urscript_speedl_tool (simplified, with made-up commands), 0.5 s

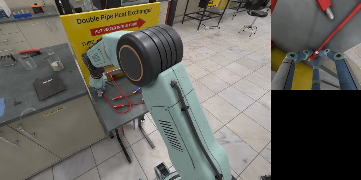R -208 527 492, -12 98 16, -76 2 -65, 20, tips 0 -19 147, 14 9 145, -15 9 148. Base. Head -31 46. Camera 1463, 0 72 69, 100 0 0

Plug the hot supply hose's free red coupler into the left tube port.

speedl(in_tool([0.000, -0.001, 0.001, 0.00, 0.00, 0.00]), a=5)
rq_move(240)
set_thumb([0.000, 0.052, -0.029])
set_index([-0.054, -0.031, -0.042])
set_middle([0.053, -0.029, -0.044])
set_base([0.000, 0.000, 0.000])
set_head([0.00, 0.00])
